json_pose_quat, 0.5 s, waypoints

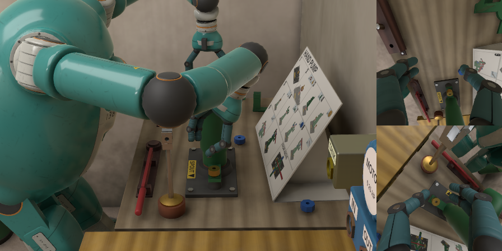R 382 -148 159, -46 5 -89, -60 71 35, 38, tips 0 -28 146, 12 27 146, -12 27 147. L 385 264 163, 1 1 -100, 98 -21 0, 83, tips 0 51 145, 12 -50 146, -12 -49 147. Base. Camera 437 -1281 757, -7 90 -44, 100 6 -4
{"right": {"position": [0.382, -0.148, 0.159], "rotation": [0.211, 0.361, -0.901, -0.112], "gripper": 0.038, "thumb": [0.000, -0.028, 0.146], "index": [0.012, 0.027, 0.146], "middle": [-0.012, 0.027, 0.147]}, "left": {"position": [0.385, 0.264, 0.163], "rotation": [0.002, -0.779, -0.627, -0.005], "gripper": 0.083, "thumb": [0.000, 0.051, 0.145], "index": [0.012, -0.050, 0.146], "middle": [-0.012, -0.049, 0.147]}, "base": [0.000, 0.000, 0.000]}

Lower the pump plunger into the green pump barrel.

{"right": {"position": [0.368, -0.177, 0.199], "rotation": [0.374, 0.130, -0.914, -0.092], "index": [0.012, 0.028, 0.147]}, "left": {"position": [0.385, 0.263, 0.163], "rotation": [0.003, -0.780, -0.626, -0.005], "middle": [-0.012, -0.050, 0.147]}}
